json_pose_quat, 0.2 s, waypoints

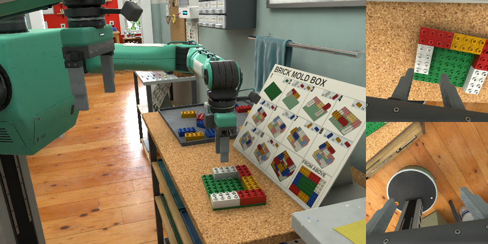R 382 -241 307, 0 0 -100, 0 -100 0, 110. L 595 0 82, -1 0 -100, 30 -95 0, 44. Base. Camera 650 -786 451, -18 92 -33, 98 18 -5
{"right": {"position": [0.382, -0.241, 0.307], "rotation": [0.001, -1.000, 0.000, 0.001], "gripper": 0.110}, "left": {"position": [0.595, 0.000, 0.082], "rotation": [0.000, 0.989, 0.151, -0.006], "gripper": 0.044}, "base": [0.000, 0.000, 0.000]}

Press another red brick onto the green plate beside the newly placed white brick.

{"right": {"position": [0.382, -0.241, 0.306], "rotation": [0.000, -1.000, 0.000, 0.001]}, "left": {"position": [0.584, 0.059, 0.082], "rotation": [0.001, 0.989, 0.150, -0.008]}}
